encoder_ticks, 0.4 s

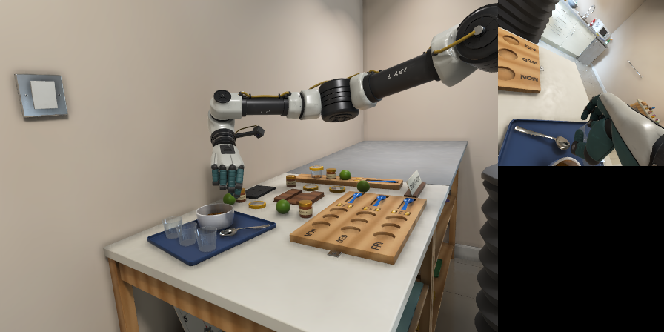R joints 14 73 66 114 -91 -94, 367 -573 100, 13 8 -99, 32 94 12, 10, tips 17 29 106, 18 65 108, 6 43 74, -10 41 65, -21 40 59. Torso joints 334. Base. Camera 716 70 316, -52 -84 -18, -84 54 -7
2209,2884,2794,3348,1008,979,10,17,29,106,18,65,108,6,43,74,-10,41,65,-21,40,59,334,0,0,2048

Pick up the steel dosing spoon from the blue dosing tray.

2182,2826,2785,3224,964,855,10,17,29,106,18,65,108,6,43,74,-10,41,65,-21,39,59,334,0,0,2048
